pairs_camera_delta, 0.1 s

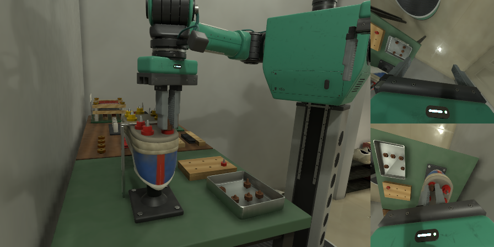R -35 -3 452, -4 98 20, -73 11 -67, 15. L 348 -82 391, -3 98 22, 69 18 -70, 110. Camera 286, 4 -98 -21

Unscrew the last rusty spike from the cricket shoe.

R: position x=+0 y=+1 z=+0 rotation rx=+1.2 ry=-29.8 rz=-6.5 grip=-15 | L: position x=+0 y=+0 z=+0
